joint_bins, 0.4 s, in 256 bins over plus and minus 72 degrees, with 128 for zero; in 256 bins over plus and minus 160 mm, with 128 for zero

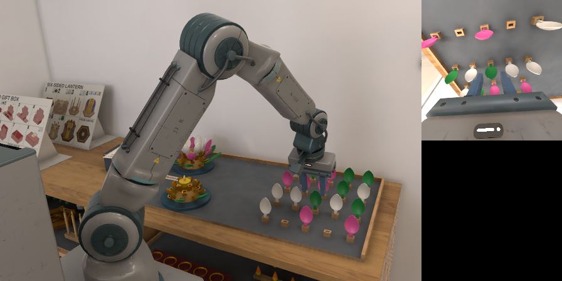R joints 52 29 27 106 -8 32 -23, 546 -251 92, 31 0 -95, 2 100 0, 40. Torso joints 462. Base. Camera -364 -496 568, 80 50 -33, 51 -86 -5

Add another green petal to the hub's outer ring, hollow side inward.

129 131 129 127 128 127 125 92 128 128 128 128
